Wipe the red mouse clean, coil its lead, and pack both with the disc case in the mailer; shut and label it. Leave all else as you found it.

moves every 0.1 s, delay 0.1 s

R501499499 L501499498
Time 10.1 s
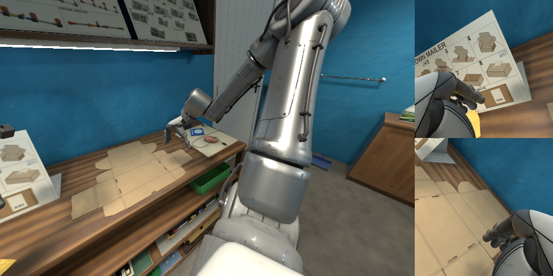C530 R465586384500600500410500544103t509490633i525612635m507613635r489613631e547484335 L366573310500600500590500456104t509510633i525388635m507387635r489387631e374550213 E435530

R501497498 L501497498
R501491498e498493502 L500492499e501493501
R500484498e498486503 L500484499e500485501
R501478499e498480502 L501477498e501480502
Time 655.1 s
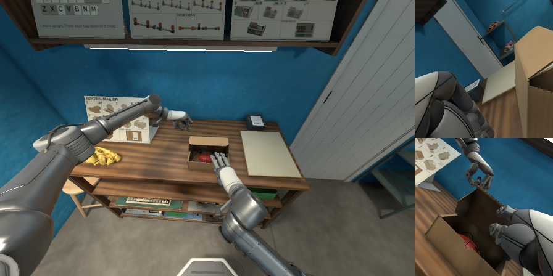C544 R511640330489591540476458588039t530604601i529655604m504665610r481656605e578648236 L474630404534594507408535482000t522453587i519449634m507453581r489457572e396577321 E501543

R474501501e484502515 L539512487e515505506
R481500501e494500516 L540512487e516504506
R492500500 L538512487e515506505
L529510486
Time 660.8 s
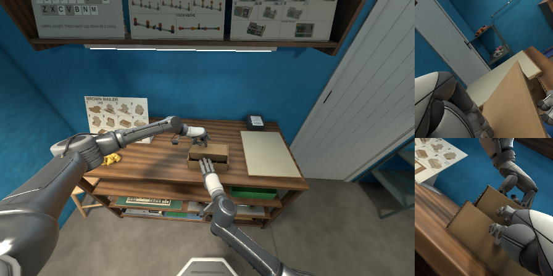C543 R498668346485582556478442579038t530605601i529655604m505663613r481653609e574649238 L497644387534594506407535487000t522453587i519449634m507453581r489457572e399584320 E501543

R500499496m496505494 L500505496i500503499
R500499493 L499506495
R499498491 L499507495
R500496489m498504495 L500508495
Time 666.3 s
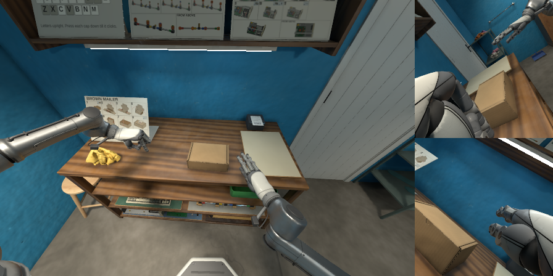C543 R541643332485582556479442579039t530605601i529655604m504666610r482653609e616630223 L424629367534594505407534487000t522453587i519449634m507453581r489457572e356568285 E501543

B539499500
B546499500
B546499500
B541499500
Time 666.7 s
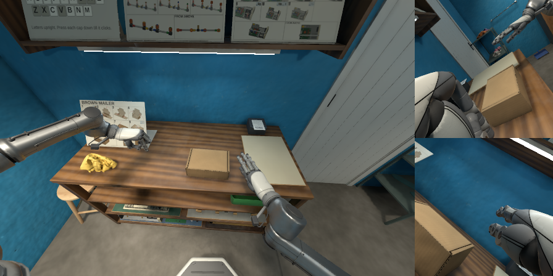C543 R541643332485582555479443579039t530605601i529655604m504666610r482653609e616631224 L424629367534594505407534487000t522453587i519449634m507453581r489457572e356568285 E501543

B530500500
B516500500
hold
hold
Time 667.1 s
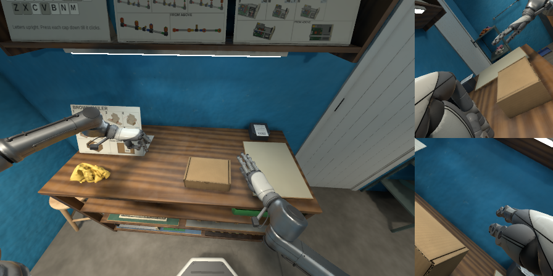C544 R541643330485582555479443579039t530605601i529655604m504666610r482653609e616630220 L424629365534594505407534487000t522453587i519449634m507453581r489457572e356567282 E501543

hold
hold
hold
hold
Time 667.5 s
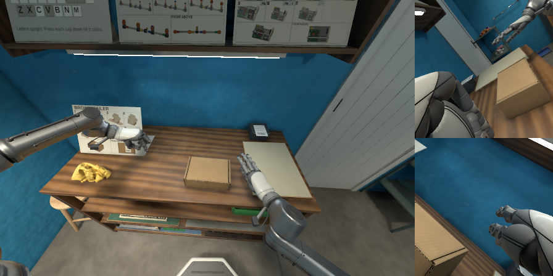C543 R541643332485582555479442579039t530605601i529655604m504666610r482653609e616630224 L424629367534594505407534487000t522453587i519449634m507453581r489457572e356568285 E501543

hold
Rr500501498
Rt499496504i499498503m500498503
Rt494474522i495488513m499475518r500487510
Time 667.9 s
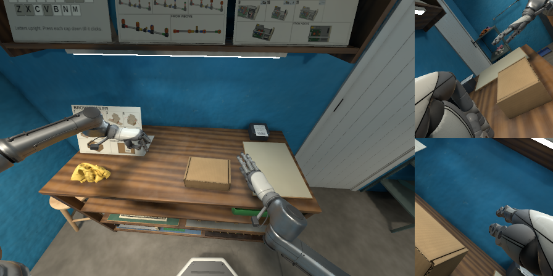C543 R541643331485582555479443579039t530605601i529655604m504666610r482653610e616630223 L424629366534594505407534487000t522453587i519449634m507453581r489457572e356568285 E501543

Rt487438535i491476521m500418522r502441520
Rt482404529i490468523m502390483r506401494
Rt485415512i493469517m503413451r507410452 L501499499
Rt491446499i496479510m503463450r505452445
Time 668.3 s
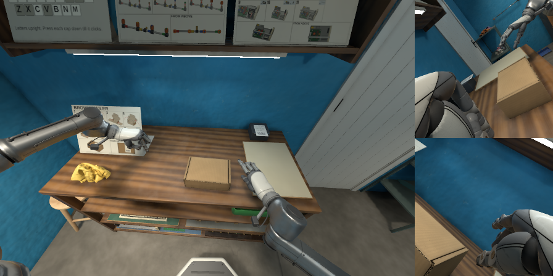C543 R541643331485582555479443579043t518549635i520633625m504584631r484591630e616630223 L424629366534594505407534487000t522453587i519449634m507453581r489457572e356568284 E501543

Rt496473495
Rr501499492
Rt499496499r500500495
R511498511502505496500t501505500i500497501
